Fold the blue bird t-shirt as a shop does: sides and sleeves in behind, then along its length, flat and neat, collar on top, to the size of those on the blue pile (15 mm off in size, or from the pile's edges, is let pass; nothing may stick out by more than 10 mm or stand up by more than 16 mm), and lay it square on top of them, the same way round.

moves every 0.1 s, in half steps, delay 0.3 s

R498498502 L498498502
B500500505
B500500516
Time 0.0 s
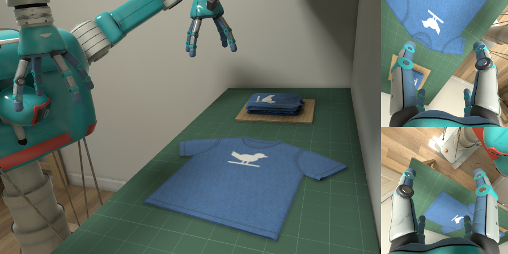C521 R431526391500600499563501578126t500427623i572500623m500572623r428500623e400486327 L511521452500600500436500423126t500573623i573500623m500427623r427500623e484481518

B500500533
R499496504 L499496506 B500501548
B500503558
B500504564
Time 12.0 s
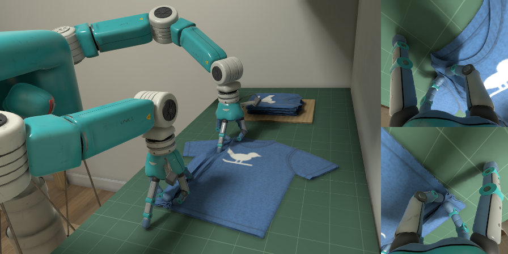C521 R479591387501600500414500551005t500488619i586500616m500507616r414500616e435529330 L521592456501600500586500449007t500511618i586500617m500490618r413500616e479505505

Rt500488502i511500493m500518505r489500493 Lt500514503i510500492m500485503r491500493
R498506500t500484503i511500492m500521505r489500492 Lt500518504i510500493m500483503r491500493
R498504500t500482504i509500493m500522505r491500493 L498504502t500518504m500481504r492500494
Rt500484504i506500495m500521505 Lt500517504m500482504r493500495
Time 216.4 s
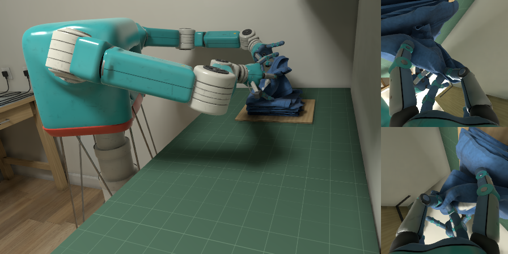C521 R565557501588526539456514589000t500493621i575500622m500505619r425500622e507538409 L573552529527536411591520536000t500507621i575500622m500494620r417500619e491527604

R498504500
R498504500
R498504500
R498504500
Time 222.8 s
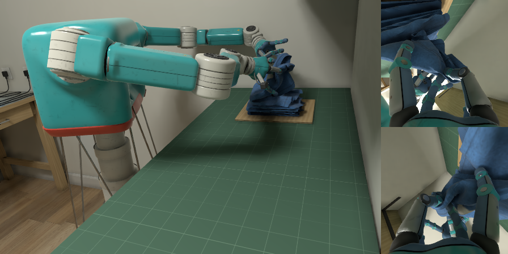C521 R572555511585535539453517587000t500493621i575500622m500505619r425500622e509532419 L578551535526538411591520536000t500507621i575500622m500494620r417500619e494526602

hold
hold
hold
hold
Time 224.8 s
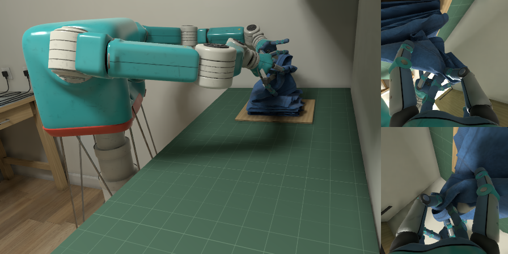C521 R573556510579549537451515586000t500493621i575500622m500505619r425500622e510527421 L578551533527541413591519537000t500507621i575500622m500494620r417500619e494525601

R503504497498502518500 L498500491502500498500
R501504496498502518500 L498500491504502499500
R499506496496502520500 L498498489506502499500
R500508492495504521500 L498500489506500499500
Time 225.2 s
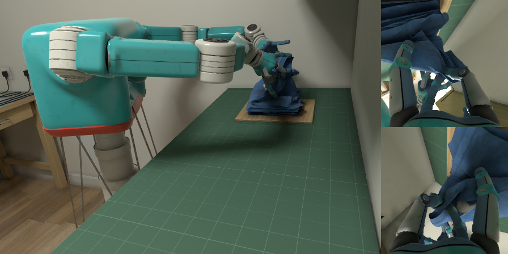C521 R574558509572560535449512585000t500493621i575500622m500505619r425500622e511524422 L578552531527542413592517536000t500507621i575500622m500494620r417500619e495524600

R500508492497504522500 L496502489505500497500
R500508492497504522500 L496502489507502497500
R500508490497504522500 L498502489509502498500
R498508489497504524500 L499502487507502497500
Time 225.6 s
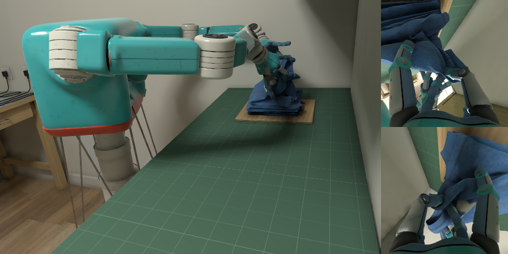C521 R575561508563571531450506586000t500493621i575500622m500505619r425500622e511522424 L578552529526546415592515536000t500507621i575500622m500494620r417500619e496523599

R498508489497504524500 L497502487507502497500
R498508489499506524500 L497504487509502498500
R499510487499508524500 L499506487511504496500
R497508487501508523500 L499506487512504494500
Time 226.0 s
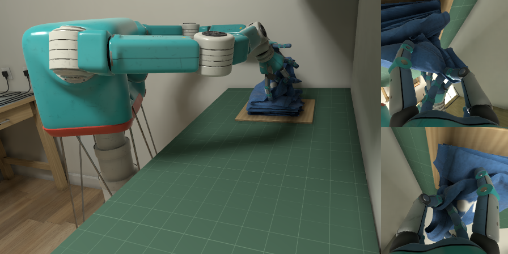C521 R574563506552581528451501587000t500493621i575500622m500505619r425500622e511521427 L578553527526549417593511536000t500507621i575500622m500494620r417500619e497522598

R497508487501508521500 L498506489512504494500
R496508489501508515500 L498508489513504497500
R496508491502508511500 L500506490513502497500
R494508490502510509500 L502508492515502497500
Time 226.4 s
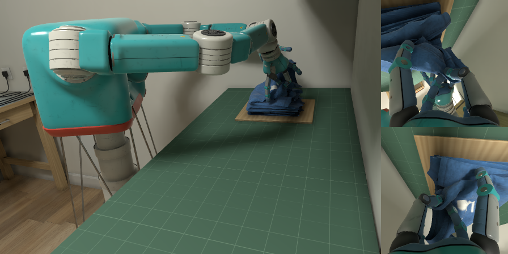C521 R574565503538589526457492590000t500493621i575500622m500505619r425500622e510521431 L578555524525555420594506534000t500507621i575500622m500494620r417500619e498520596

R496508491503514507500 L502508492517504498500
R496506491505514507500 L502508492519504498500
R496506491505514507500 L502510492520504501500
R497504495505514505500 L501510494518502502500
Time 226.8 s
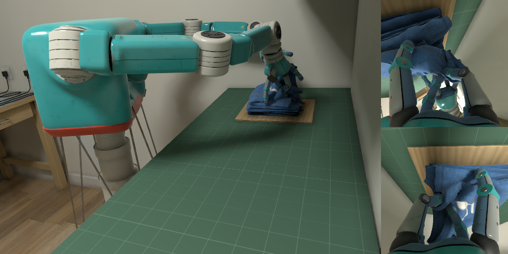C521 R573568501530592525465487593000t500493621i575500622m500505619r425500622e510522432 L578558522525563427595500532000t500507621i575500622m500494620r417500619e500518594

R497502497503512503500 L503510497516502502500
R497500497503512503500e501496494 L504510499516502502500
R498500498503512503500t500526477 L503510497514500501500
R498498500503510503500 L502510498512500503500
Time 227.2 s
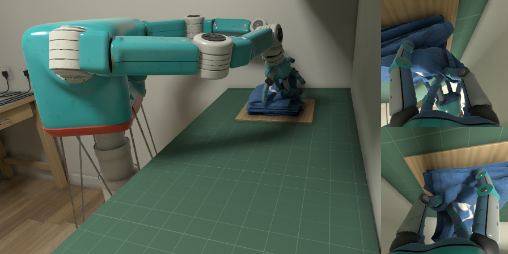C521 R573570499528593525476482595000t500493621i575500622m500505619r425500622e510523431 L579562521523573436596496529000t500507621i575500622m500494620r417500619e503514589

R496498501502508502500 L504510501512500503500
R496498499502506502500 L504510501512498503500
R498498500502506500500 L504510501509496504500
R498498500502506500500 L502510502507494506500
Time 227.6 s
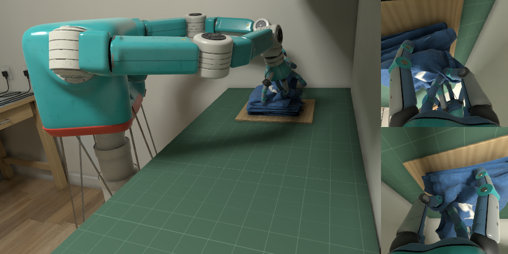C521 R573571499528593525484479597000t500493620i575500622m500505619r425500622e510523431 L580565520521580443596495528000t500507621i575500622m500494620r417500619e505513584

L503510505505492507500
R498498500502502500500 L503508505504490509500
L503508505502488509500
R498498498500502500500 L503508505502488509500
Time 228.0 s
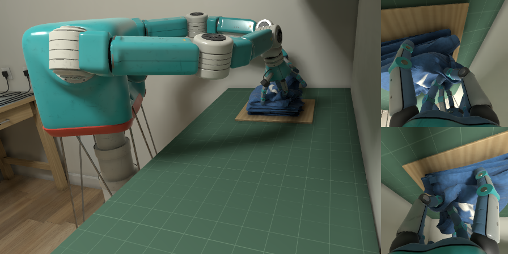C521 R573571499529593524489478597000t500494620i575500622m500505619r425500622e510523431 L581568521520584449595497531000t500507621i575500622m500494620r417500619e506512580

R498496500 L503508505502488509500
L503504505503488507500
L501504506503488507500
L501504506501488506500
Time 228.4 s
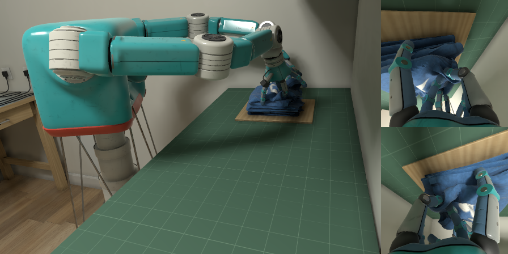C521 R572571499529593525490477597000t500494620i575500622m500505619r425500622e510523430 L582571522518586453592503539000t500507621i575500622m500494620r417500619e507513577

L501504504501490506500
L501504504501490506500
L503502507501488506500
L503500507501488506500
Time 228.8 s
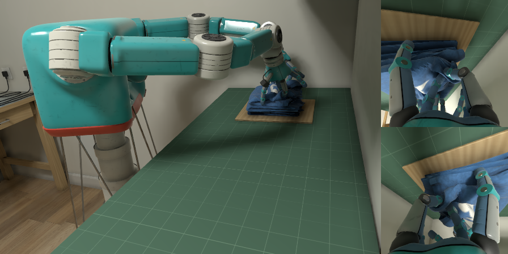C521 R572571499529593524490478597000t500494620i575500622m500505619r425500622e510523430 L583572524517588455588507547000t500507621i575500622m500494620r417500619e507513575

L501500506499490504500
L499500504499492504500
L499500506499492504500
L500500502
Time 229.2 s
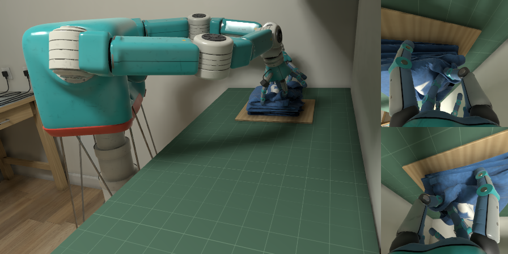C521 R572571499529593524490478597000t500494620i575500622m500505619r425500622e510523430 L584574525516589457583511555000t500507621i575500622m500494620r417500619e508514573

hold
hold
L498496500
hold
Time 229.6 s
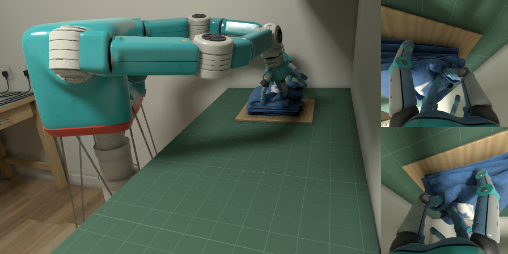C521 R572571499529593524490478597000t500494620i575500622m500505619r425500622e510523430 L584574526517589457580513558000t500507621i575500622m500494620r417500619e508514573

hold
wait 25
R498496500498500500500
R497494497496498501500
R497494497496496501500
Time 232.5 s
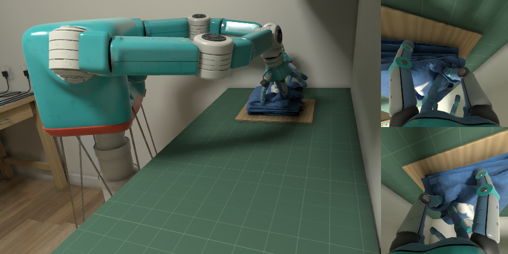C521 R572571499529593524490478597000t500493620i575500622m500505619r425500622e510523430 L584574525517589457580513558000t500507621i575500622m500494620r417500619e508514572

R497496497494496501500
R497496497492496500500
R497494497491494502500
R497496497493496503500
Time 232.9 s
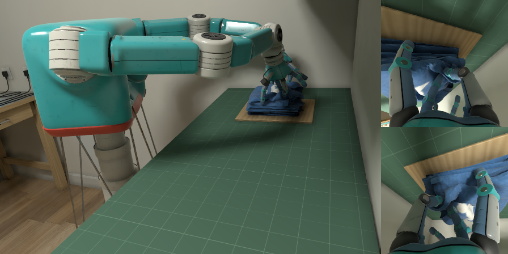C521 R572571498528593523489480597000t500493620i575500622m500505619r425500622e510522431 L584574526517589457580513558000t500507621i575500622m500494620r417500619e508514572

R497498497494496501500
R497498497494496501500
R495498497494498501500
R495500497496498501500
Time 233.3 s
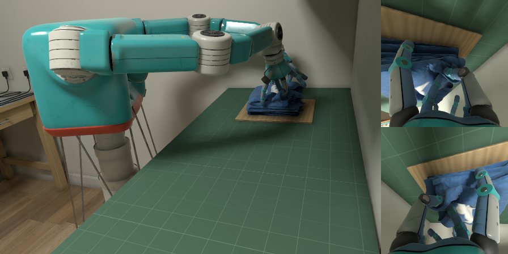C521 R572571497526595518485486598000t500493620i575500622m500505619r425500622e510521433 L584574526517589457580513558000t500507621i575500622m500494620r417500619e508514572

R497500497496498501500
hold
hold
hold
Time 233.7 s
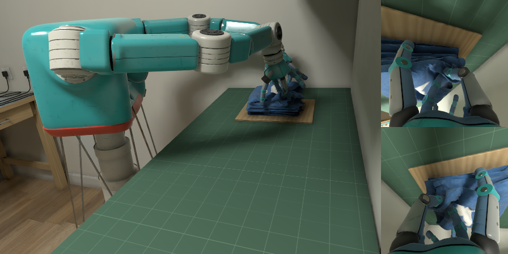C521 R571571497525596515483489598000t500493620i575500622m500505619r425500622e510521434 L584574525517589457580513558000t500507621i575500622m500494620r417500619e508514572

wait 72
L497496497
R498496500t500526478i501500500m500467466 L495494495t500472476m500534465
R498494500t500519486i506500497m500474478r495500497 L495492493t500480484i506500498m500527477r496500497
R500492502t500504497i513500493m500493495r488500494 Lt500495495i514500492m500509494r493500495
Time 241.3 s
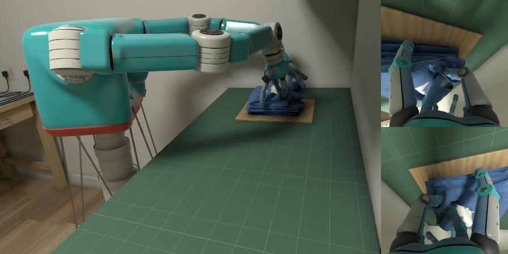C521 R571571497525596514483490598000t500493620i575500622m500505619r425500622e510520435 L584574525517589457580513558000t500507621i575500622m500494620r417500619e508514572

R498490502t500487502i516500490m500514503r485500491 L497492497t500513501i515500491m500486503r488500491
R496490499t500490503i511500493m500512504r486500491 L496490501t500508502m500490504
R497486497t500482502i511500492m500521504 L497486505t500517502i510500492m500479504
R495482497t500493501m500509502 L496484507t500506501i507500494m500490502
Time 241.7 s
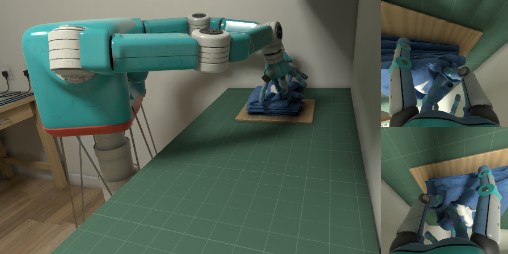C521 R571570497525596514483490598000t500492621i583500618m500506620r417500618e510520435 L584574524517589457580513558000t500508621i583500618m500495620r415500617e508514573

R492478498t500493500m500508500r497500497 L494478509t500508500m500490500r497500497
R492474498m500503500r497500497 L494474509502500500500t500502500m500497500r498500498
R493470496502500500500t500496500m500505500r497500497 L493472511505502503500t500505500m500495500
R491468496504498501500r498500498 L491470510507506506500t500503500r497500498
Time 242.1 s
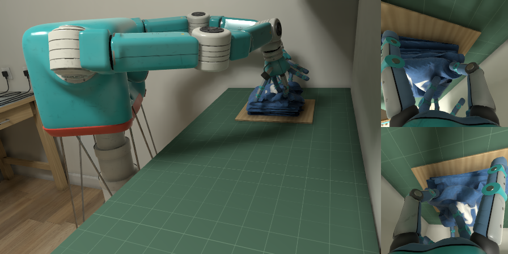C521 R571568496525596514483490598031t500477623i595500610m500522623r407500612e510519434 L583571526517589457580513558030t500522623i594500610m500479623r405500610e508512574

R488470497504496501500 L492468508509508506500
R484474496504496501500t500496500m500504500 L490470508509506504500t500503500m500496500r498500498
R482476498503496503500t500495500m500505500r498500498 L488474509509506504500t500505500m500495500
R482478498503496503500 L486474509509508504500t500505500m500495500
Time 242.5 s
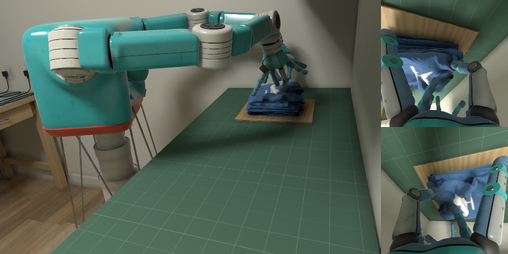C521 R569562496524596516482489598039t500474623i596500609m500526623r408500613e511517431 L582565528513591460582513556039t500526623i596500608m500474623r405500609e507509575

R482482500r497500497 L484478507509508506500
R478486499504498501500 L485480505509506506500
R475488501504496501500 L483482502511506507500
R475492501504496501500 L479484501511508505500
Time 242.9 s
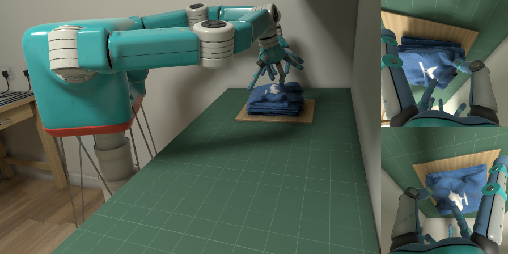C521 R566558495522596519479486597048t500469623i596500609m500530623r410500614e512516427 L580561530508594466584512553047t500530623i596500608m500470623r404500608e507505574

R473494502504496501500 L477484501509508504500
R473496502504498501500 L479488503509506504500
R483498502502498500500 L487492501505504503500
R494498501
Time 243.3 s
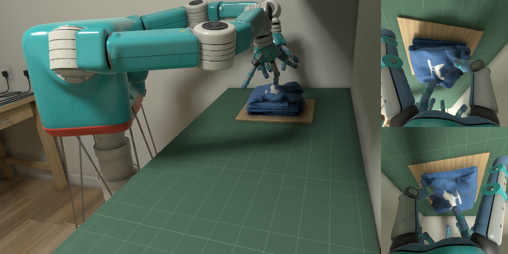C521 R560556495521595522477483596050t500469623i596500609m500531623r410500614e512516423 L576557531502596474587511548050t500532623i596500608m500468623r404500608e507501572

hold
hold
R493492496500502500500t500496500m500504500 L494490501503498497500t500504500m500496500
R487486495498504498500t500490500m500510500 L489484504505496495500t500510500m500490500
R483482494499504496500e501488486 L487480505508494494500
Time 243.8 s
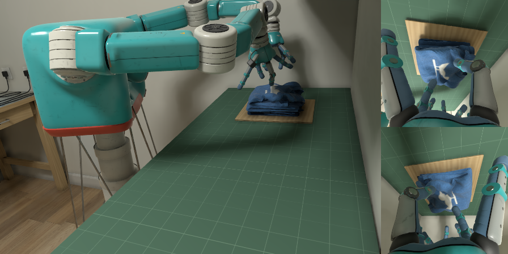C521 R557556496521595523476482595050t500469623i596500609m500531623r410500614e512517421 L574556531500597477588512547050t500532623i596500608m500468623r404500608e507500573

R481482494499504496500e500486482 L486478507508492492500
R479480491499506496500 L486476509510490490500
R477478491499506496500 L484474509511490488500
R477478491497506495500 L482474506511492488500
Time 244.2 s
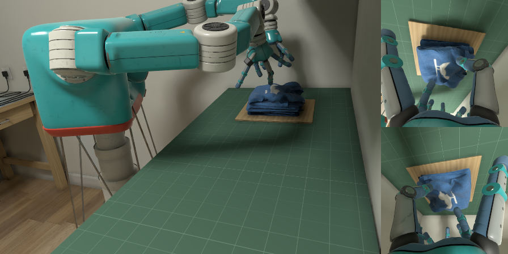C521 R556554495522595522477483596060t500463623i596500609m500536623r410500614e512516419 L572554531502598479587508549061t500538623i596500608m500463623r404500608e506496576

R477478491497506493500 L484474507510492490500
R477480493499504496500 L486474509510492490500
R479482491499504496500 L486476507510492492500
R483482494499504496500 L487480505508494494500
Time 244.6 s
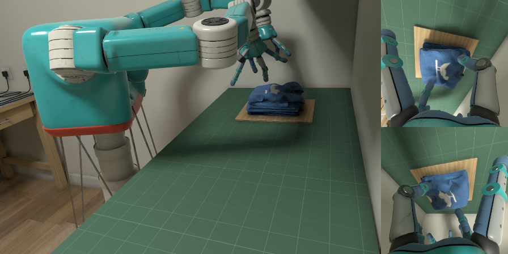C521 R551550493527594520481485597069t500459623i596500609m500541623r410500614e512514415 L569549533513598488583496555069t500542623i596500608m500459623r404500608e503489581

R487486495498504498500 L489484504506494493500
R490490498 L493490503
L498494502502500498500
hold
